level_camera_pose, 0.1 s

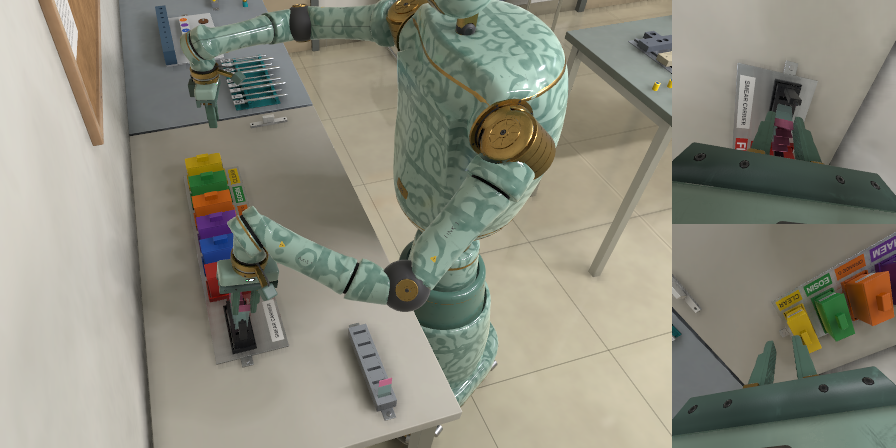R -315 859 1230, 0 100 0, 4 0 -100, 24. L -184 939 692, -17 98 -7, -94 -18 -28, 25. Base. Camera 1039, 0 71 70, 100 0 0
R421715558500600500504500400024 L454735423483598493406482472025 B500500500

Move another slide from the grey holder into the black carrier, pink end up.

L453735423489599494405488471022
